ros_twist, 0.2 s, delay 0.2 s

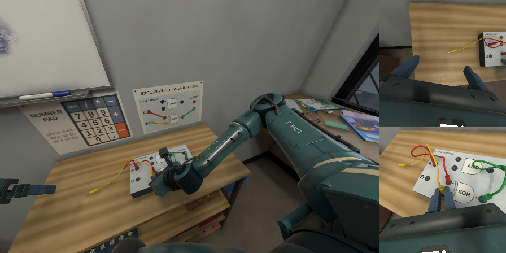R 426 -24 845, 64 40 -65, 52 -86 -1, 10. L 431 296 960, 48 -13 -87, -27 -96 0, 110. Base. Camera 111 -34 1290, 75 -32 -58, -39 -92 0

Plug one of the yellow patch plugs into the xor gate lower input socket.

right_twist: {linear: {x: 0.006, y: 0.004, z: -0.035}, angular: {x: 0.01, y: -0.03, z: 0.00}}
right_gripper: {position: 0.000}
left_twist: {linear: {x: 0.000, y: 0.000, z: 0.000}, angular: {x: 0.00, y: 0.00, z: 0.00}}
left_gripper: {position: 0.110}
cmd_vel: {linear: {x: 0.000, y: 0.000}, angular: {z: 0.00}}
